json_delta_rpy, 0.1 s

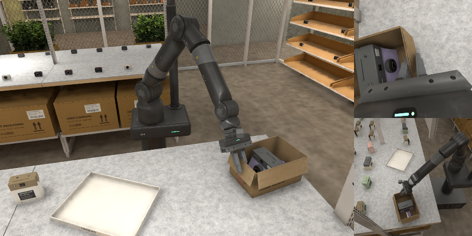R 645 327 89, 57 16 -81, 27 -96 0, 16. Camera 1343 28 718, -87 8 -49, 11 99 -3

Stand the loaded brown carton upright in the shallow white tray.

{"arm": {"position": {"x": -0.3, "y": -0.6, "z": 4.9}, "rotation": {"roll": 0.2, "pitch": 0.0, "yaw": 0.2}, "grip": 0.10}}
